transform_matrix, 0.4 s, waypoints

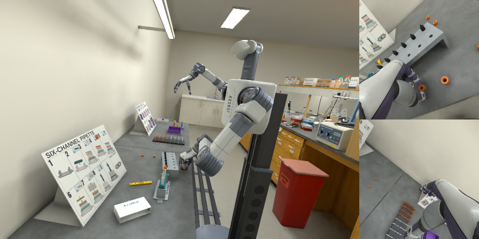R 376 -409 462, 0 0 -100, 100 0 0, 96, tips 15 -12 123, 21 106 124, 4 106 125, -13 107 122, -28 104 102. L 323 -48 15, 0 0 -100, -100 -5 0, 4, tips 15 -33 125, 15 -61 125, 6 -43 74, -10 -40 66, -21 -39 59. Base. Camera 434 1026 565, -4 -98 -22, -99 2 12
right matrix: 0.000 1.000 0.001 0.376 1.000 0.000 0.000 -0.409 0.000 0.001 -1.000 0.462; gripper: 0.096; thumb: 0.015 -0.012 0.123; index: 0.021 0.106 0.124; middle: 0.004 0.106 0.125; ring: -0.013 0.107 0.122; little: -0.028 0.104 0.102
left matrix: 0.049 -0.999 0.001 0.323 -0.999 -0.049 0.002 -0.048 -0.002 -0.001 -1.000 0.015; gripper: 0.004; thumb: 0.015 -0.033 0.125; index: 0.015 -0.061 0.125; middle: 0.006 -0.043 0.074; ring: -0.010 -0.040 0.066; little: -0.021 -0.039 0.059
base: 0.000 0.000 0.000

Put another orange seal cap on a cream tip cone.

left matrix: 0.049 -0.999 0.001 0.323 -0.999 -0.049 0.002 -0.048 -0.002 -0.001 -1.000 0.025; gripper: 0.000; thumb: 0.016 -0.041 0.123; index: 0.016 -0.054 0.123; middle: 0.006 -0.044 0.069; ring: -0.010 -0.040 0.061; little: -0.021 -0.039 0.056
